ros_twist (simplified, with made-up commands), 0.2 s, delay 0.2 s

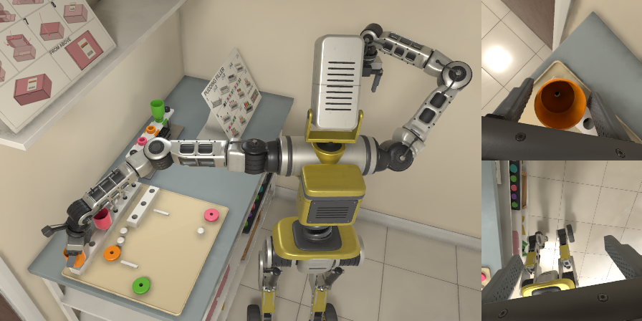R 366 -171 415, 0 0 -100, 0 -100 0, 110. L -110 815 101, -6 37 -93, 98 19 1, 74. Base. Camera -861 308 1250, 72 -4 -70, -3 -100 2

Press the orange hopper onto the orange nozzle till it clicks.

right_twist: {linear: {x: 0.000, y: 0.000, z: 0.000}, angular: {x: 0.00, y: 0.00, z: 0.00}}
right_gripper: {position: 0.110}
left_twist: {linear: {x: 0.000, y: 0.001, z: -0.050}, angular: {x: 0.00, y: 0.00, z: 0.00}}
left_gripper: {position: 0.074}
cmd_vel: {linear: {x: 0.000, y: 0.000}, angular: {z: 0.00}}
